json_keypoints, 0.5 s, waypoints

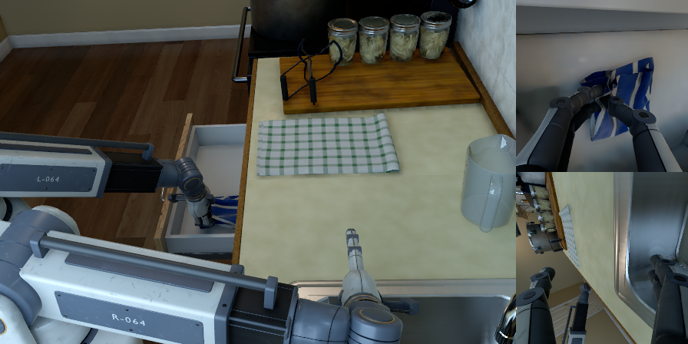R 465 -411 984, 60 60 -53, -37 -37 -85, 126, tips 0 -76 145, 12 73 147, -12 74 146. L 587 199 655, 30 22 -93, 74 56 37, 0, tips 0 7 147, 12 -6 147, -12 -6 148. Camera -27 -782 1693, 50 61 -61, 73 -67 -7
{"right": {"points": [392.7, -483.0, 1046.7, 492.0, -383.6, 1045.6, 437.3, -437.7, 921.4], "thumb": [0.0, -75.6, 144.9], "index": [11.5, 73.4, 146.5], "middle": [-11.5, 73.7, 146.5]}, "left": {"points": [550.9, 173.1, 766.6, 594.4, 204.7, 658.9, 579.6, 193.4, 651.4], "thumb": [0.0, 6.7, 147.0], "index": [11.5, -5.5, 147.4], "middle": [-11.5, -5.8, 148.1]}}

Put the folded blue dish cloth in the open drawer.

{"right": {"points": [392.9, -482.9, 1046.6, 492.2, -383.6, 1045.6, 437.5, -437.5, 921.3], "thumb": [0.0, -75.0, 145.8], "index": [11.5, 73.5, 147.2], "middle": [-11.5, 74.1, 146.3]}, "left": {"points": [544.6, 166.4, 755.1, 588.2, 197.9, 647.3, 573.4, 186.7, 639.9], "thumb": [0.0, -5.6, 141.1], "index": [11.5, 3.3, 143.6], "middle": [-11.5, 5.2, 143.1]}}
